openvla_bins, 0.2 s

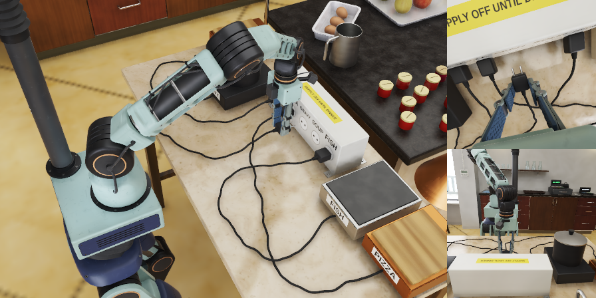R 175 -75 1497, 1 69 72, 44 65 -63, 35. Base. Camera 1139, -1 -68 -73

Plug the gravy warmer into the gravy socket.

138 129 136 128 129 129 47 128 128 128
